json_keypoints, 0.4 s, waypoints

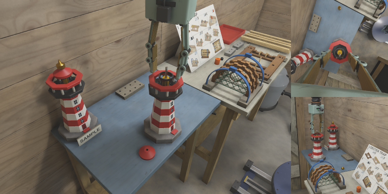R 716 586 302, 0 1 -100, -96 -27 0, 78. Camera 374 1061 664, 52 -57 -64, -74 -67 0
{"arm": {"points": [716.7, 585.3, 421.9, 763.3, 599.4, 301.8, 669.3, 572.6, 302.0]}}

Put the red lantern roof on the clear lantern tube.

{"arm": {"points": [693.8, 672.3, 409.3, 742.5, 677.3, 289.3, 648.5, 650.6, 289.8]}}
